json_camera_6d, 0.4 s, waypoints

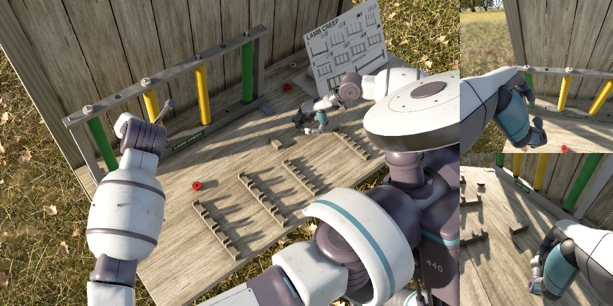R 305 -84 1684, -7 79 61, -92 -28 27, 12, tips 24 34 133, 26 79 135, 9 55 80. L -217 -46 1163, 27 21 94, 86 38 -33, 22, tips 24 -28 134, 25 -87 135, 9 -54 93. Base. Camera 1326, -4 -60 -80
{"right": {"position": [0.305, -0.084, 1.684], "rotation": [-0.383, 0.548, -0.744, -0.922, -0.284, 0.265], "gripper": 0.012, "thumb": [0.024, 0.034, 0.133], "index": [0.026, 0.079, 0.135], "middle": [0.009, 0.055, 0.080]}, "left": {"position": [-0.217, -0.046, 1.163], "rotation": [0.429, -0.900, 0.076, 0.863, 0.384, -0.327], "gripper": 0.022, "thumb": [0.024, -0.028, 0.134], "index": [0.025, -0.087, 0.135], "middle": [0.009, -0.054, 0.093]}, "base": [0.000, 0.000, 0.000]}

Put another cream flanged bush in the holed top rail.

{"right": {"position": [0.307, -0.087, 1.686], "rotation": [-0.383, 0.798, -0.465, -0.920, -0.285, 0.269], "gripper": 0.000, "thumb": [0.025, 0.042, 0.131], "index": [0.027, 0.072, 0.132], "middle": [0.009, 0.055, 0.080]}, "left": {"position": [-0.217, -0.046, 1.162], "rotation": [0.429, -0.900, 0.076, 0.863, 0.384, -0.327], "gripper": 0.022, "thumb": [0.024, -0.028, 0.133], "index": [0.025, -0.088, 0.135], "middle": [0.009, -0.054, 0.093]}, "base": [0.000, 0.000, 0.000]}
